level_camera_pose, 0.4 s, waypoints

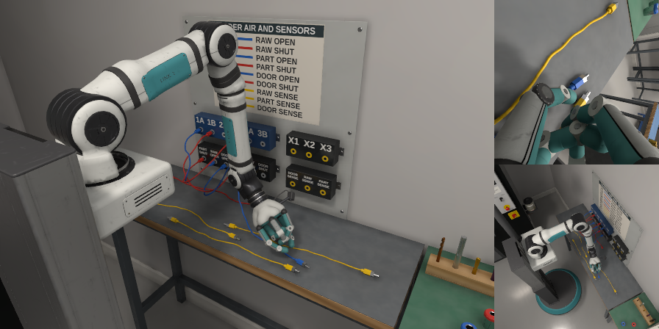R 95 719 855, 52 68 -52, -52 -23 -82, 21, tips 0 -14 145, -14 4 120, 15 22 108, -8 11 146, 20 7 92. Base. Camera 1646, -2 46 89, 100 4 0
R524680464552568448448477418021t500500500i500500500m500500500r500500500l500500500 B500500500

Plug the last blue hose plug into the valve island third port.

R530687459545568442441474424021i499501498r499500501l500500502
